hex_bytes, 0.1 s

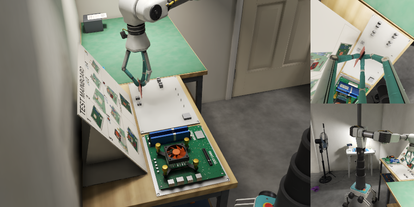R -85 587 916, 0 100 0, 98 0 21, 3, tips 0 -14 199, 5 3 199, -4 3 199. Camera 681, -3 60 80, 100 6 0

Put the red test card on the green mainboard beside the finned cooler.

6EE87A7EC800800800F84800800800800800800800800800
